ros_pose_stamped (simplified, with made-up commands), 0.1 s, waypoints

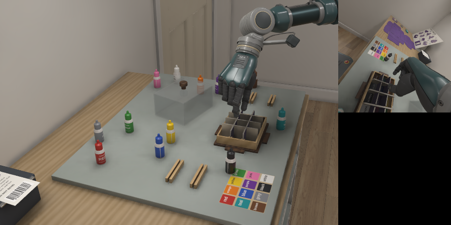R 426 -176 112, 1 7 -100, 16 98 7, 17, tips 15 24 124, 15 69 125, 7 43 72, -10 40 66, -22 39 59. Base. Camera 222 691 596, 37 -79 -48, -92 -40 -5
pose: {position: {x: 0.4261, y: -0.1760, z: 0.1119}, orientation: {x: 0.082, y: 0.996, z: 0.034, w: 0.002}}
gripper: {position: 0.0166}
thumb: {thumb_x: 0.0152, thumb_y: 0.0244, thumb_z: 0.1245}
index: {index_x: 0.0152, index_y: 0.0692, index_z: 0.1250}
middle: {middle_x: 0.0066, middle_y: 0.0428, middle_z: 0.0718}
ring: {ring_x: -0.0099, ring_y: 0.0403, ring_z: 0.0655}
little: {little_x: -0.0218, little_y: 0.0387, little_z: 0.0595}
base: {forward: 0.0000, left: 0.0000, turn_left: 0.000}

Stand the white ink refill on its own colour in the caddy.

pose: {position: {x: 0.4259, y: -0.1759, z: 0.1151}, orientation: {x: 0.075, y: 0.997, z: 0.033, w: 0.001}}
gripper: {position: 0.0174}
thumb: {thumb_x: 0.0153, thumb_y: 0.0237, thumb_z: 0.1242}
index: {index_x: 0.0152, index_y: 0.0690, index_z: 0.1250}
middle: {middle_x: 0.0057, middle_y: 0.0429, middle_z: 0.0728}
ring: {ring_x: -0.0099, ring_y: 0.0403, ring_z: 0.0658}
little: {little_x: -0.0215, little_y: 0.0388, little_z: 0.0596}
base: {forward: -0.0002, left: -0.0004, turn_left: 0.000}
